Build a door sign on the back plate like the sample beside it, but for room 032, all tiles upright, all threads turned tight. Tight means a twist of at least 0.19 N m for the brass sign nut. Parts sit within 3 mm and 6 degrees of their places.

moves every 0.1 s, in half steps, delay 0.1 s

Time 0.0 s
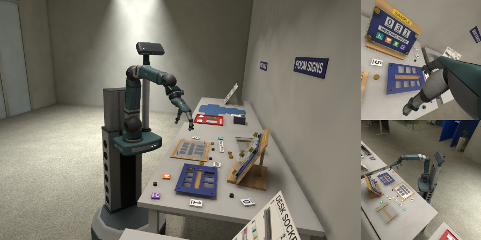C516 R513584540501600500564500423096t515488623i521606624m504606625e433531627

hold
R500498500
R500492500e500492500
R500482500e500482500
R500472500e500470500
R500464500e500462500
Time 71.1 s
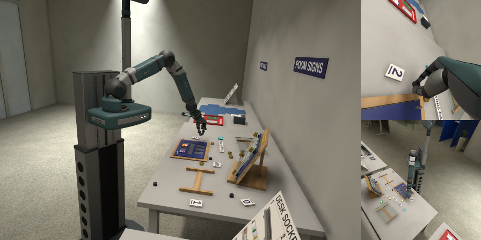C516 R543630642509599492572500570005t515532624i516560625m507545563e482501597

R396504460500494502500
R407502464500494502500
R428502470
R459500482
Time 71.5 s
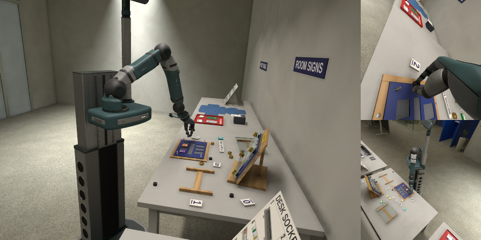C516 R523631634509599492569499572005t515532624i516560625m507545563e477495597

hold
R498500500
hold
R498500502500498500500
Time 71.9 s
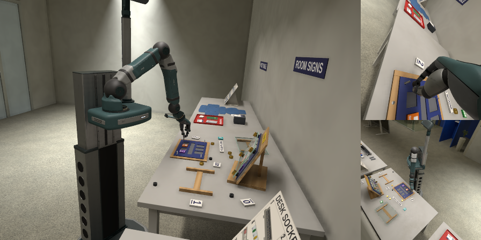C516 R520631633509599492569500573005t515532624i516560625m507545563e477494597

R492504511500496500500
R484506517500494500500
R487510516
R490510508
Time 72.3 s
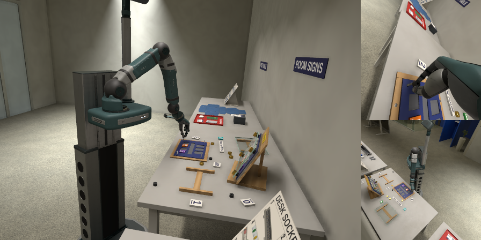C516 R518632635509599492566500575005t515532624i516560625m507545563e476495599

R498510502500498500500
R500510500
hold
hold
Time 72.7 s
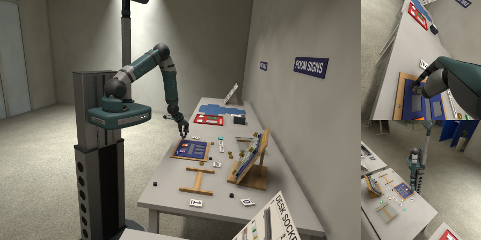C516 R517634635509599492566500575005t515532624i516560625m507545563e477497599

hold
R498508500
R498518500t502510497i501491497
R500522500
R500520498t503509498i501492498
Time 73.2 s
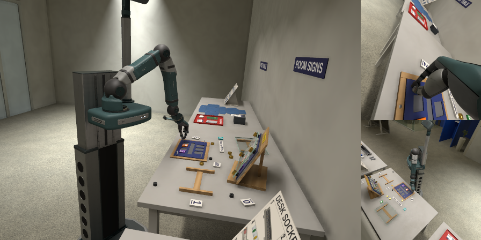C516 R517636635509599492566500575005t514532624i516560625m507545563e478499600

R500512498t502505499i501495499
Rt501504499i500496499m500500502
Rm500500503
Ri501495498
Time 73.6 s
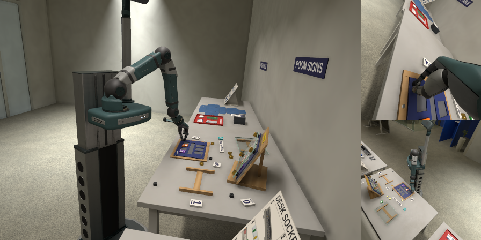C516 R517638635509599492566500575006t516532624i515561625m507545564e479501601

Rt500504499i500496499
Rt500501500i500499500m500500499
Rt500499500i500501500
Rt500497500i500503500
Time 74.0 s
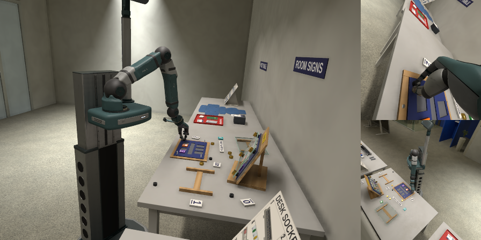C516 R517638635509599492566500575007t515531625i515561625m507545565e479501601

Rt500495500i500505500m500500499
Rt500493500i500507500m500499503
Rt500494500i500507500m499499505
Rm499500506
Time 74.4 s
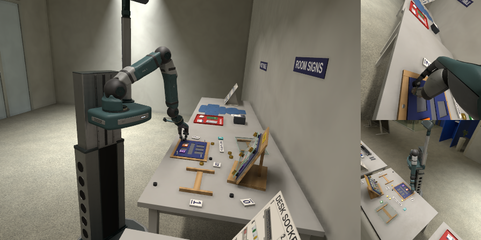C516 R517638635509599492566500575015t515526624i515567625m507544566e479501601

Rt500499500i500501500m500500506
Ri500499500m500500502
R500498500i500498500m500500502
R500486500t500501500m500500502
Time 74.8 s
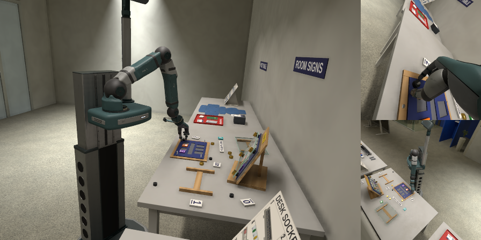C516 R517638635509599492566500575018t515524624i516570625m506544571e479501601

R500474500
R500468500m500500502
R500470500t500501500
R500482500
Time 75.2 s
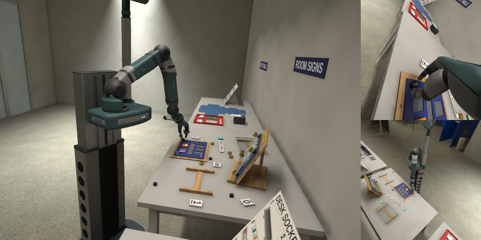C516 R517634635509599492566500575016t515524624i516569625m506543574e476496599

R500492500
hold
hold
R513498474502510502500t500499500i500501500
